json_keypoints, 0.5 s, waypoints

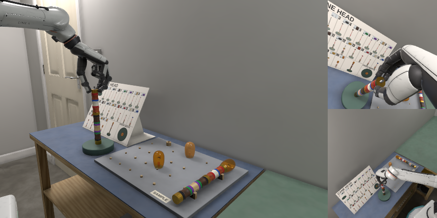R 517 284 282, -1 1 -100, 100 2 -1, 23, tips 21 44 176, 34 88 178, 9 89 178, -14 60 80, -31 60 72. Base. Camera 220 -689 429, 54 80 -24, 83 -56 0
{"arm": {"points": [518.2, 282.8, 401.8, 495.4, 283.2, 282.0, 538.3, 284.1, 281.6], "thumb": [21.2, 44.2, 175.7], "index": [34.4, 87.6, 178.2], "middle": [8.7, 89.2, 178.0], "ring": [-13.9, 59.9, 79.7], "little": [-31.0, 59.7, 72.3]}, "base": [0.0, 0.0, 0.000]}

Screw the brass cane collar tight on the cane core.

{"arm": {"points": [517.9, 285.0, 404.5, 507.7, 294.7, 284.5, 526.8, 273.9, 284.5], "thumb": [24.8, 53.1, 173.6], "index": [32.5, 80.0, 176.4], "middle": [9.0, 82.9, 175.9], "ring": [-14.9, 61.6, 78.9], "little": [-30.5, 59.7, 72.2]}, "base": [0.0, -0.1, 0.000]}
